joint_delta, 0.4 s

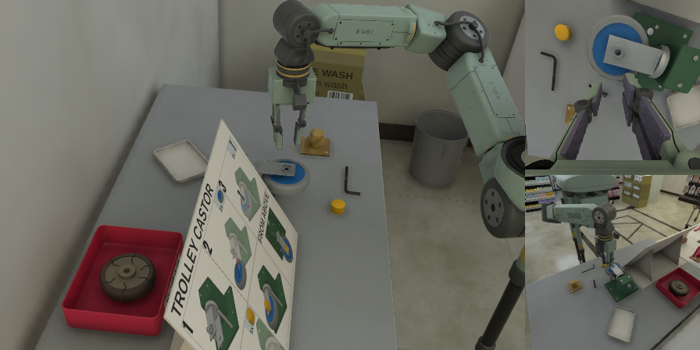R joints 74 114 -74 100 -63 99 -76, 664 -143 969, 0 1 -100, 95 30 0, 28. Torso joints 563. Base. Camera 582 824 1653, 10 -77 -63, -99 -16 3

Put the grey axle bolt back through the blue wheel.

R516507484480500493766500 B500500500
